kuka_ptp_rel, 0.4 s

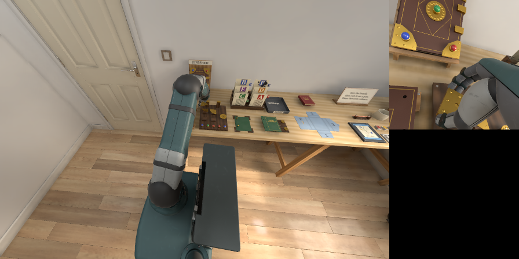R joints 97 48 83 11 26, 5 -690 102, 26 -9 -96, -46 -89 -4, 46, tips 15 15 125, 23 76 125, 7 77 125. Torso joints 679. Base. Head -82 52. Camera -50 98 774, 9 -61 -79, -99 -14 0

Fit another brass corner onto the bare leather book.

PTP_REL {A1 0.17, A2 -0.05, A3 -0.02, A4 0.06, A5 -0.14}
GRIP(31.6)
SET_base({forward -43.6, left -1.3, turn_left 3.37})
